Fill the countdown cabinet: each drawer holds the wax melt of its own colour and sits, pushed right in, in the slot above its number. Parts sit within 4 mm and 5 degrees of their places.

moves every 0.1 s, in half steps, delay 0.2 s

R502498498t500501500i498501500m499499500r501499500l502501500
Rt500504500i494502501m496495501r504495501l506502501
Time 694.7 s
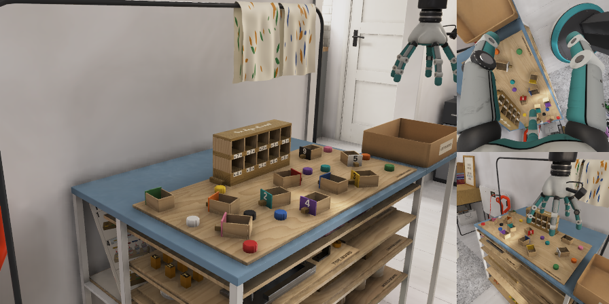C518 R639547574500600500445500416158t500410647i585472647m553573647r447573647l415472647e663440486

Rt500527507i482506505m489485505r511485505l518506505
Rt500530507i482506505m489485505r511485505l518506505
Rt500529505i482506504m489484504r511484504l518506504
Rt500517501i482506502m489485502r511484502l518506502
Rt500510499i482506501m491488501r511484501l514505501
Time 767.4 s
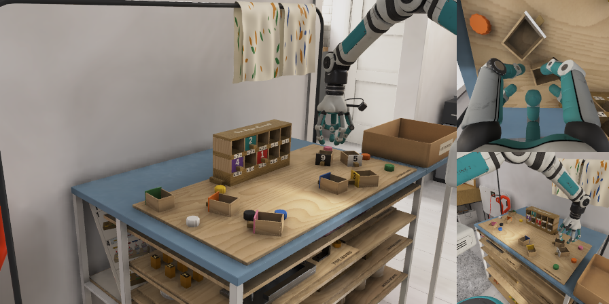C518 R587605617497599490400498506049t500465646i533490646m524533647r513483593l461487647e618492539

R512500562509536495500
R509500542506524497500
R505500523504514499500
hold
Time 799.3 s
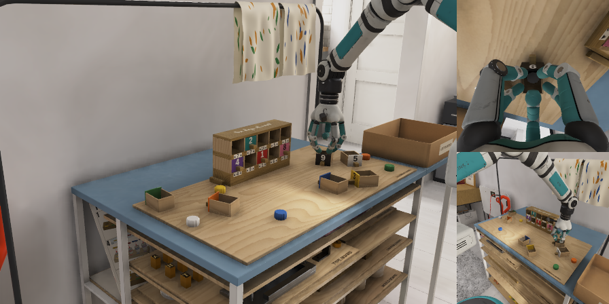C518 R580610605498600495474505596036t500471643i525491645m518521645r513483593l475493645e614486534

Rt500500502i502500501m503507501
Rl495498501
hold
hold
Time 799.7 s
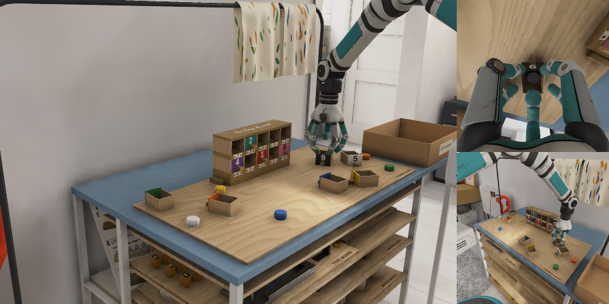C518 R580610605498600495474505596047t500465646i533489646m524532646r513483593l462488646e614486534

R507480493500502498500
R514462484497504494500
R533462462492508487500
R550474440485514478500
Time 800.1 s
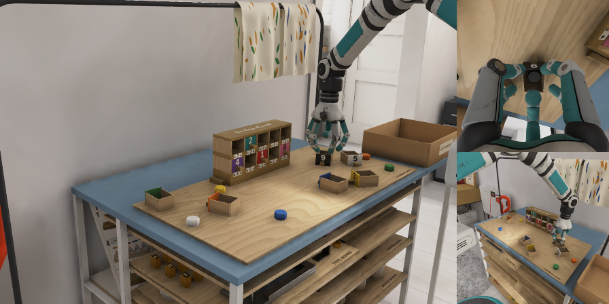C518 R581608605499600495475505597048t500465647i533489647m524533646r513483593l461488646e614485533

R559480433483516474500
R557482435483514476500
R545486450486512482500
R531492466490508487500
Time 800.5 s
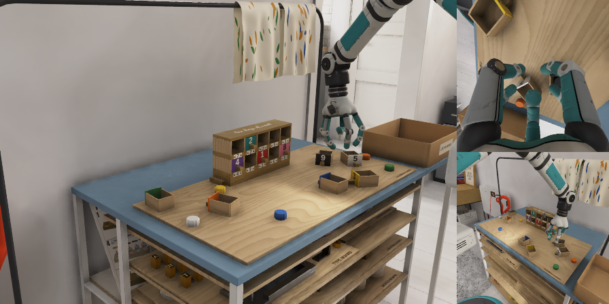C518 R592602592514598484486518597048t500465647i533489647m524533646r513483593l461488646e616479529

R515496482493504493500
R505498493
hold
hold
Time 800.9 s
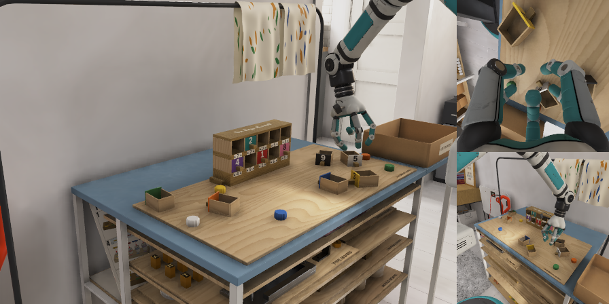C518 R598601586520595477492525596048t500465647i533489647m524533646r513483593l461488646e616477528

Rm510514501
Rm511515502
Rm511515501
Rm511515499
Rm511515498
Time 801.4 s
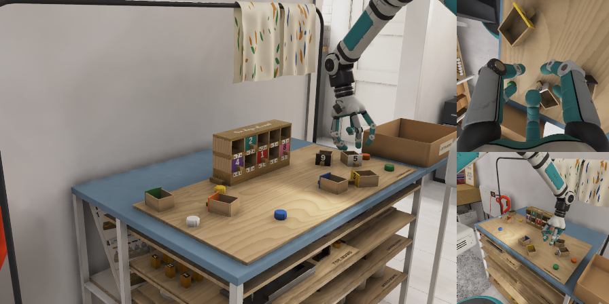C518 R598601586521595477492525596058t500465647i533489647m533545648r513483593l461488646e616477528

Rm511515497
Rm511515496
Rm511515495
Rm510515494
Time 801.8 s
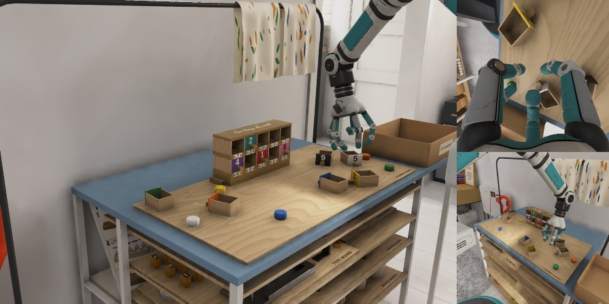C518 R598601586521595477492525596072t500465647i533489647m545562646r513483593l461488646e616477528

Rm508512494
Rm506509495
Rm505506497
Rm504504498
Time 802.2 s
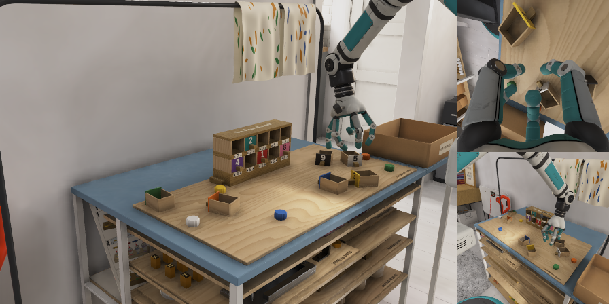C518 R598601586521595477492525596085t500465647i533489647m556578640r513483593l461488646e616477528

Rm503504498
Rm503504498
Rm503504498
Rm503504498
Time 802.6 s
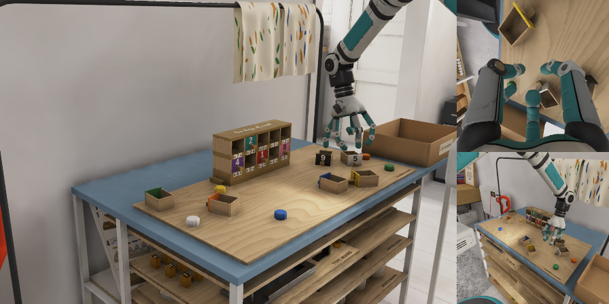C518 R598601586521595477492525596092t500465647i533489647m562586636r513483593l461488646e616477528

Rm502503498
hold
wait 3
R503514496
R503528496
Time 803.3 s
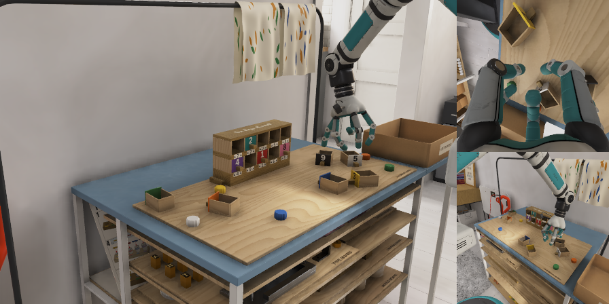C518 R598601586521595477492525596096t500465647i533489647m566590634r513483593l461488646e616477528

R502532498
R502528498
R502522498
R502516498
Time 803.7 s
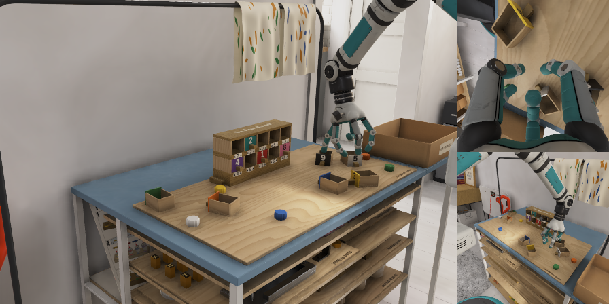C518 R598607586521595476492526596096t500465647i533489647m566590634r513483593l461488646e616479530

R500508498
hold
Rm500501500
hold
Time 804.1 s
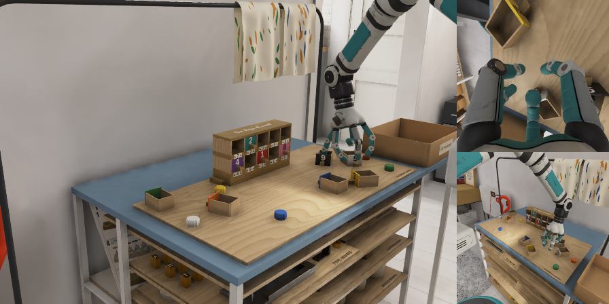C518 R598610586521595477492525596096t500465647i533489647m566590633r513483593l461488646e615481531

hold
R502500498
Rm500499501
Rm500498501
hold
Rm499497501
hold
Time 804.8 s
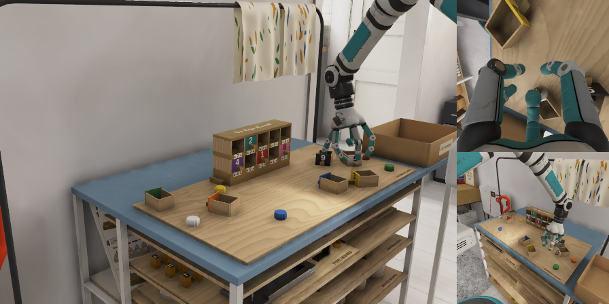C518 R598610586520595477492525597096t500465647i533489647m566591633r513483593l461488646e615481531

Rm498498501
Rm498500501
Rm499501501
Rm498500502
R502500500
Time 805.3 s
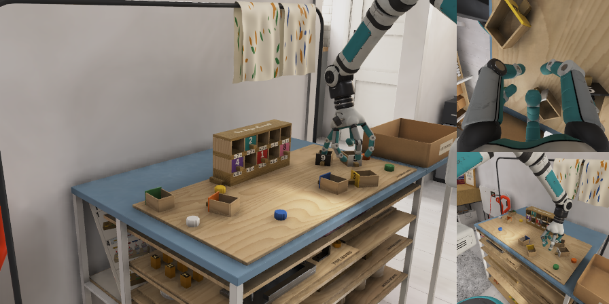C518 R598610586520595477492525596095t500465647i533489647m565590634r513483593l461488646e615481531

R504500503m499500501
Rm500501500
R504500501m500501499
R502496500m501501499
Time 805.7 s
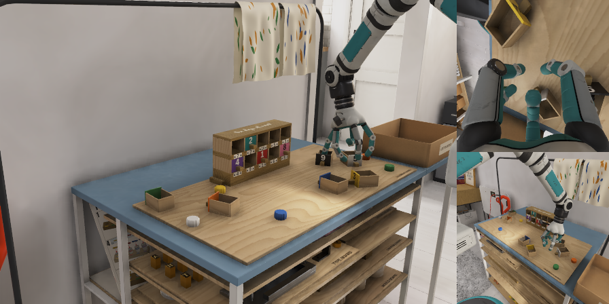C518 R599610586520595477492525597096t500465647i533489647m565591634r513483593l461488646e615481531

R502490498m501501498
R502478498m500500499
R500466498
R500462498
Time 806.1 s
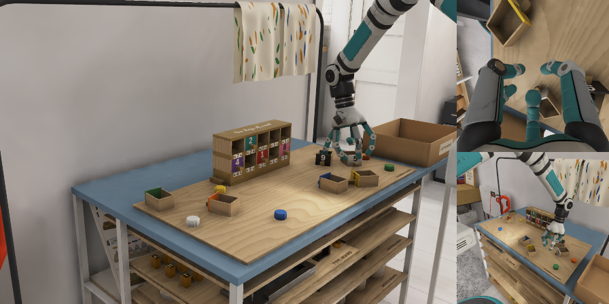C518 R599609586520595477492525596096t500465647i533489647m566591633r513483593l461488646e616481531

R500466498m500500501
R502478498
R502490498
Rm500499500
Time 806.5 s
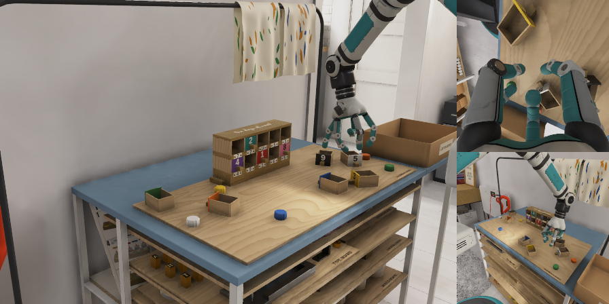C518 R599602586521595477492525596096t500465647i533489647m566591633r513483593l461488646e617477529

R500498498
hold
Rm492490508
Rm490486510
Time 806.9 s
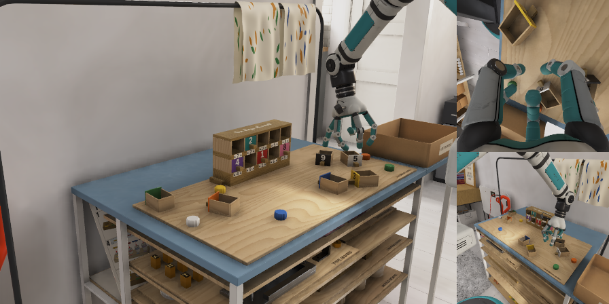C518 R599601586521595477492525596096t500465647i533489647m566590634r513483593l461488646e617477528

Rm490486509
Rm489485508
Rm489485506
Rm489485505
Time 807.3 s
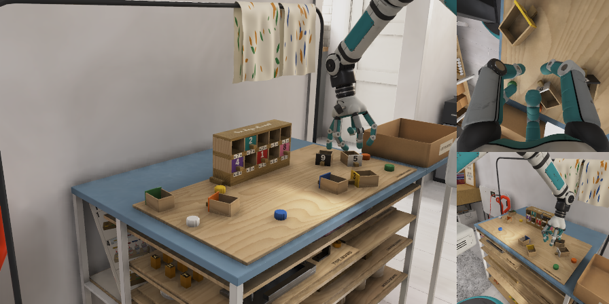C518 R599601586521595477492525596083t500465647i533489647m554574644r513483593l461488646e617477528

Rm489485504
Rm489485503
Rm489485502
Rm489485500
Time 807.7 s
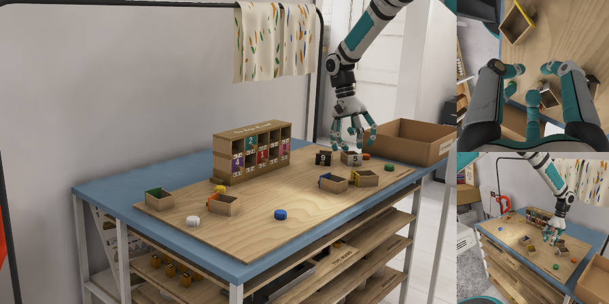C518 R599601586521595477492525596069t500465647i533489647m542558650r513483593l461488646e617477528

Rm491488499
Rm493491498
Rm495493498
Rm496494497
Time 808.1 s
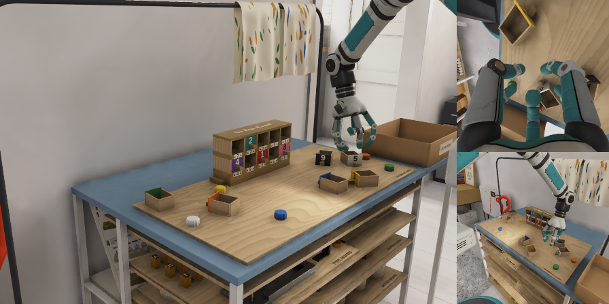C518 R599601586521595477492525596055t500465647i533489647m530541650r513483593l461488646e617477528

Rm497495498
hold
hold
hold
R488500511506498503500
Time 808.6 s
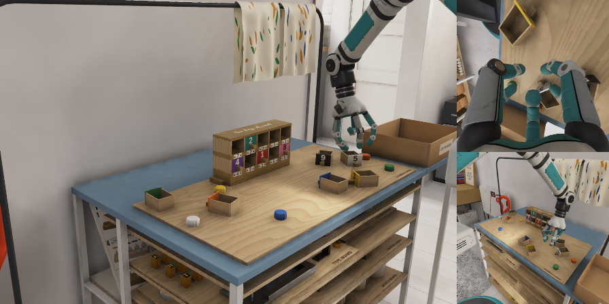C518 R599601586521595477492525596049t500465647i533489647m525533647r513483593l461488646e617477528

R474502527511494508500
R460506541514488514500
R451510552519486521500
R446510555521486521500
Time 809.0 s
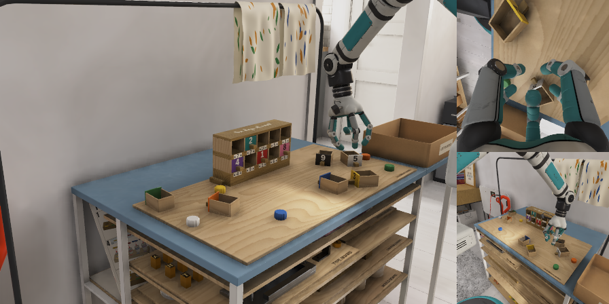C518 R593602592516597484487518597049t500465647i533489647m525533647r513483593l461488646e616478529

R448508554519486521500
R458506541514488516500
R474504527511492512500
R486502512
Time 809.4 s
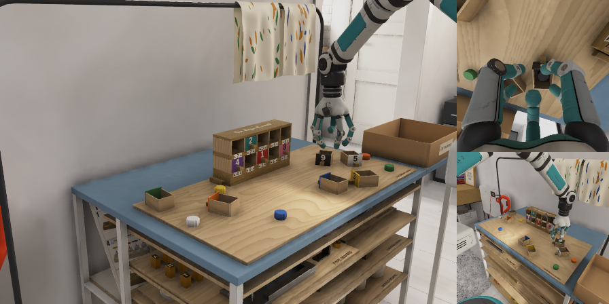C518 R583604603504600496476504597049t500465647i533489647m525533647r513483593l461488646e614480530

hold
hold
hold
R496506483508500499500
R490518468517500494500
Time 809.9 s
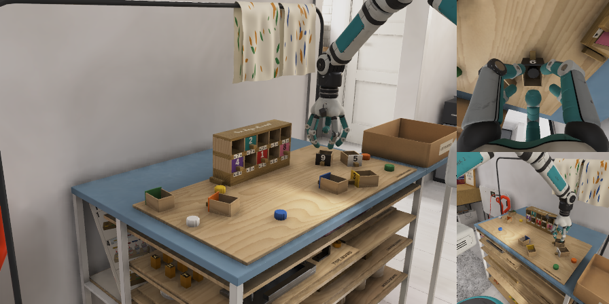C518 R580605605501600500474500597049t500465647i533489647m525533647r513483593l461488646e614482531

R487530464523500491500
R488536468526500489500
R493536479523500491500
R495530489519500493500
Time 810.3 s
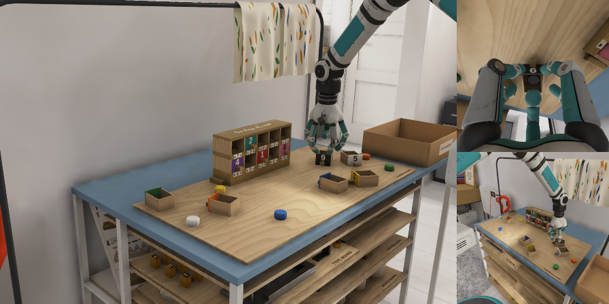C518 R578610600505599513474489596049t500465647i533489647m525533647r513483593l461488646e610478526

R499516494
R501504496504500499500
R502498500502500500500
hold
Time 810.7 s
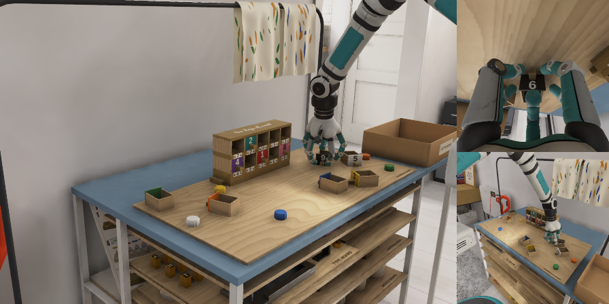C518 R577616598510597524473480594049t500465647i533489647m525533647r513483593l461488646e607479525

hold
hold
Rm493492500l509503501
hold
Rm494492499l510503500
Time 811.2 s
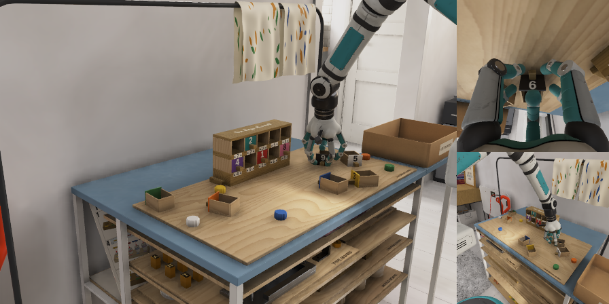C518 R577616598510597524473479594049t500465647i533489647m525533647r513483593l461488646e607479525

Rm497495499
Rm497495499l507502498
Rm494493498l510504497
Rm492491497l513505495
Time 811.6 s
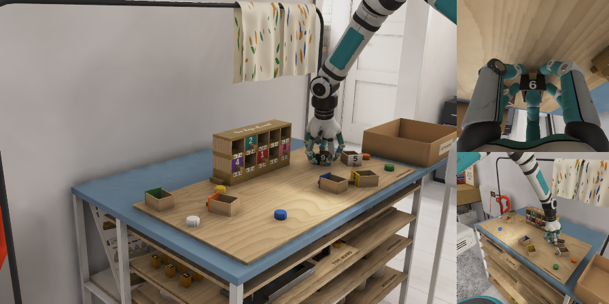C518 R577616598510597524473479594043t500465647i533489647m519526647r513483593l469490648e607479525

R500498498m491490496l515506494
Rm489489495l515508493
Rm488489494l514510493
hold
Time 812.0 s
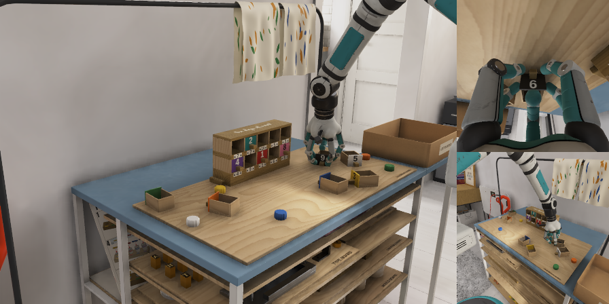C518 R577615598510597524473479594042t500465647i533489647m519525648r513483593l471489647e607479525

hold
R502478498
R501454496500498500500
R492436485500490500500
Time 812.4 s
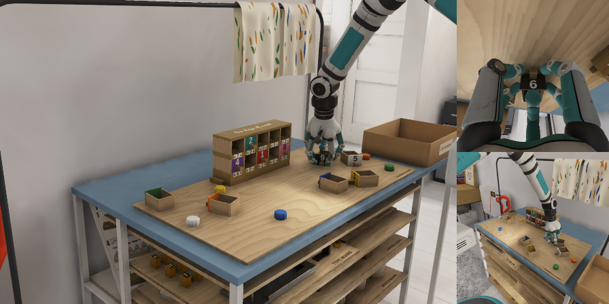C518 R577615598510597524473479594042t500465647i533489647m519525648r513483593l472489647e607479525

R478436469500478500500
R457458442502458500500
R440484419502440500500
R432496406502432498500
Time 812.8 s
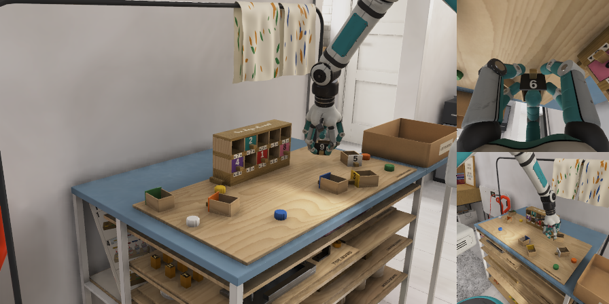C518 R574603594506596526462479590042t500465647i533489647m519525648r513483593l472490647e609469516

R430498406502432500500
R430500406502432502500
R432498408502430502500
R432498408502430502500
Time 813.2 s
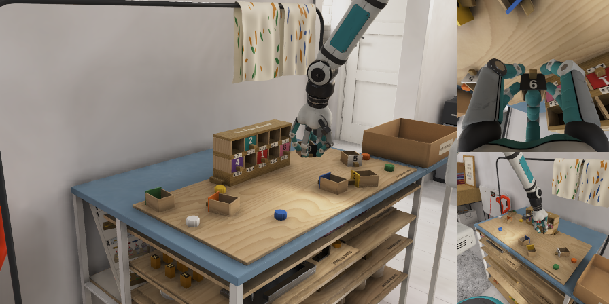C518 R560602576495596528427478564042t500465647i533489647m519525648r513483593l472490647e606464508

R431500412502432502500
R433504430500442502500
R437506457500454502500
R449508489500472502500
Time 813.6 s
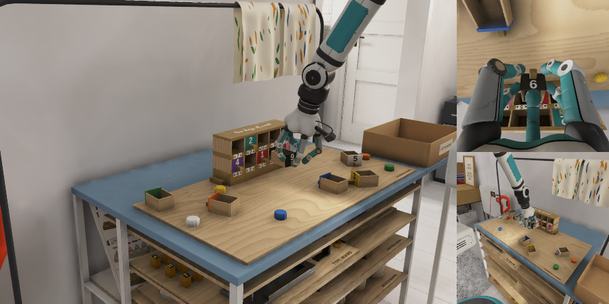C518 R545602556481595523405476519042t500465647i533489647m519525648r513483593l472490647e603461500

R466508512500488502500
R484504512
hold
hold
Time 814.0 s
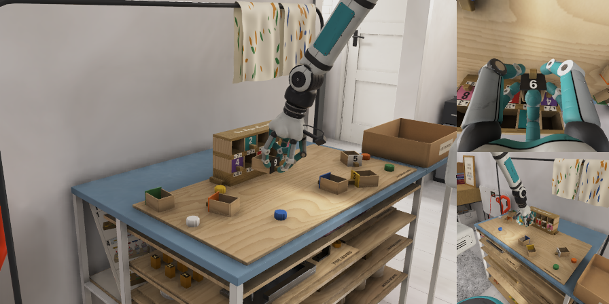C518 R533604551476595518403476496042t500465647i533489647m519525648r513483593l472490647e598464500

hold
R500498502
hold
R497498504498500500500
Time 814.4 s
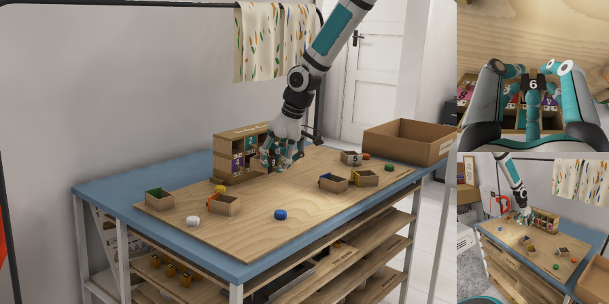C518 R533604552475595518403475496042t500465647i533489647m519525648r513483593l472490647e598465501

R493498509496502499500
R492500513
R492500513
R497498510
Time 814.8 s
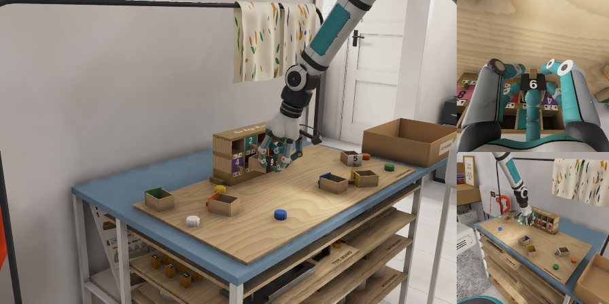C518 R531604553476595517403476497042t500465647i533489647m519525648r513483593l472490647e597466502

R503498508500500500500
R503498508500502500500
R497498506500504500500
R492498503500508500500
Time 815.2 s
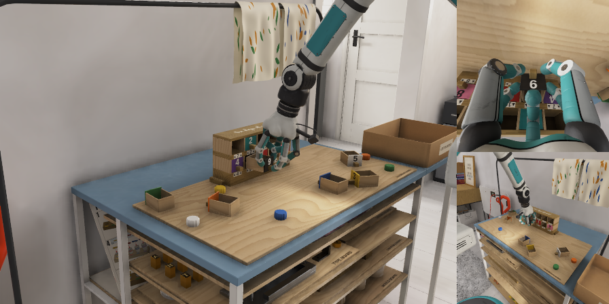C518 R530605555476596516403476498042t500465647i533489647m519525648r513483593l472490647e597467503

R488498502502512500500
R483500506502514502500
R479502509501512504500
R480502511503510504500m493499497l500503500
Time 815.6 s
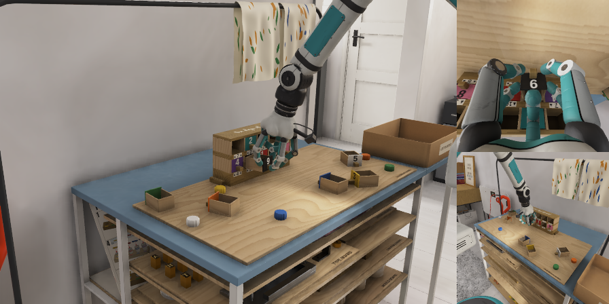C518 R528604556477596519403476504042t500465647i533489647m521524648r513483593l473489647e595468503

R482498514505506505500m490498496l501505500
R486500514505504505500m489497495l503507499
R488502515503502504500m489494495l507508497
R490500511503500504500m489491494l512507495
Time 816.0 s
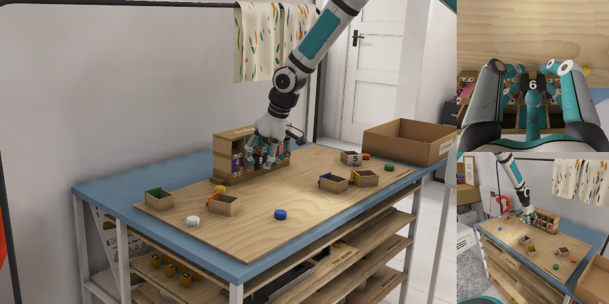C518 R524605559476594522404473510042t500465647i533489647m518526647r513483593l469490648e593470503

R497498506m491488495l515507494
hold
Rm501494500l507501497
Rm499492500l510502496
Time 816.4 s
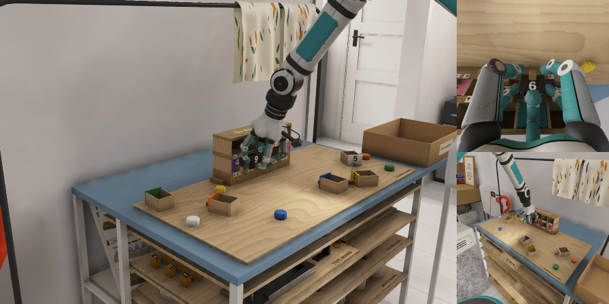C518 R522606561474593524405471510042t500465647i533489647m517526647r513483593l469491648e592471504

Rm497491498r499499501l511503495
R502498500m492490496l512505494
R504498503m488491494l511508494
Rm485493494l511511494
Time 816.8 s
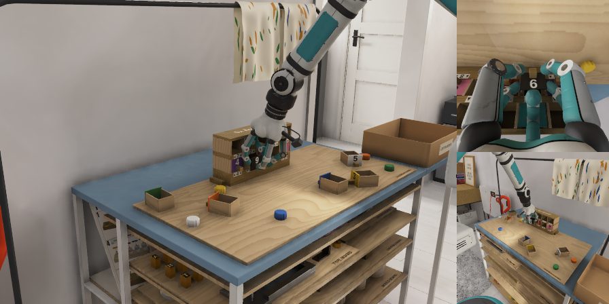C518 R522606561474593524405470510042t500465647i533489647m521523648r512483593l472488647e592471504

hold
Rm494499498r501501500l500503501
Rm492497496r501501499l501503501
Rm500504498r501502499l490498500
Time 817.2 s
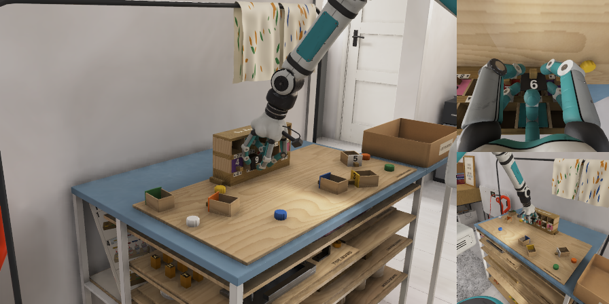C518 R522606561473593524405470510043t500465647i533489647m520525648r512482593l472491646e592471504

Rm504508499l493498498
Rm507509500l493498498
Rm506506502r500500501l495498499
Rm502500502r499498502l498498500
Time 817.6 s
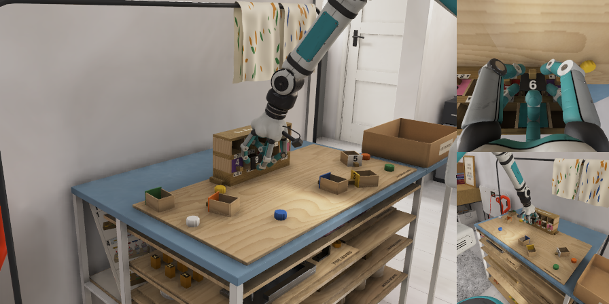C518 R522606561474593524405470510044t500465647i533489647m520529647r513484592l465489647e592471504

Rm499497501r498497502
Rr498497502
Rr498498501l501500500
Rm500498500r500500499
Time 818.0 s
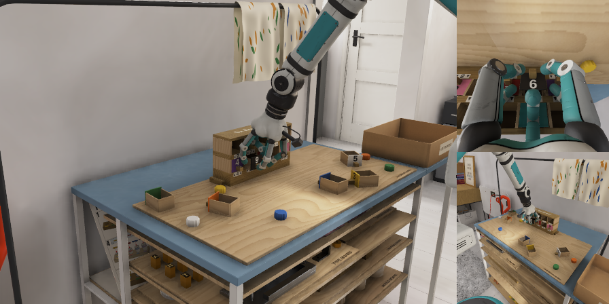C518 R522605561474593524405470510049t500465647i533489647m525533649r512483594l461487646e592471504

Rm500499500r501502498
Rr503504497
Rr502502499
Rr500500501
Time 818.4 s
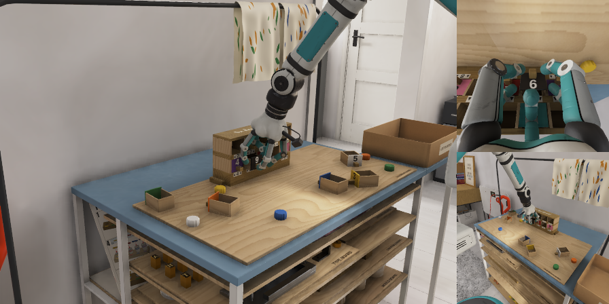C518 R522606561474593524405470510047t500465647i533489647m524531648r512482593l462487646e592471504

R504500497498500498500
R516502484495506495500
R532506474489514492500
R547510480484520488500m500501499
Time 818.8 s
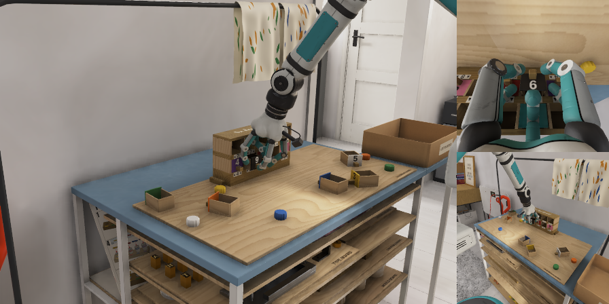C518 R523606560476594523405472512047t500465647i533489647m524531648r512483593l462487646e592471504

R558516492480524485500l499500501
R552516503480524487500m500502499
R539512507483518492500
R519506511491510495500
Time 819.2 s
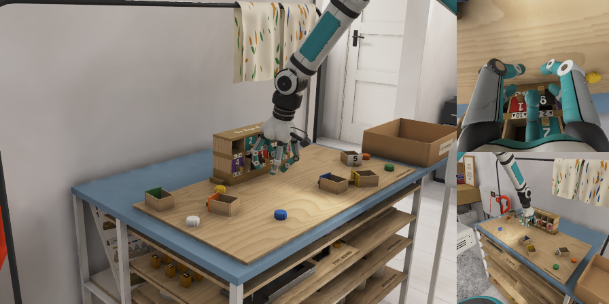C518 R533609557487598515406483529048t500465647i533489647m524531648r512483593l462487647e593471505

R503502508m500501499
R495498507
R493498507
R493498509
